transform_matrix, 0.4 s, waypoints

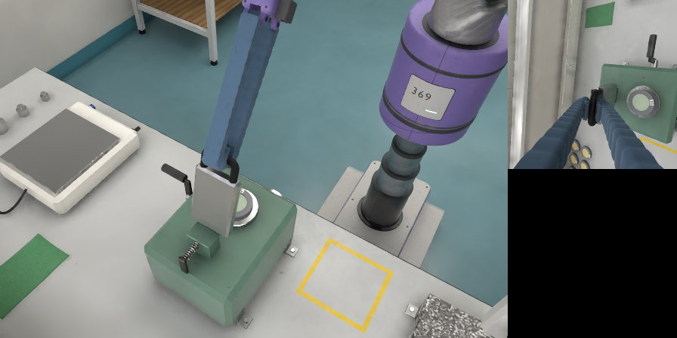R 768 -251 394, 62 6 -78, -78 0 -62, 12. Camera 1186 84 1005, -54 -34 -78, -55 84 1
matrix: 0.037 -0.781 0.623 0.768 -0.998 0.004 0.064 -0.251 -0.052 -0.624 -0.780 0.394; gripper: 0.012

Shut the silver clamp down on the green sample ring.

matrix: 0.055 -0.761 0.646 0.703 -0.997 -0.006 0.078 -0.253 -0.056 -0.649 -0.759 0.358; gripper: 0.000
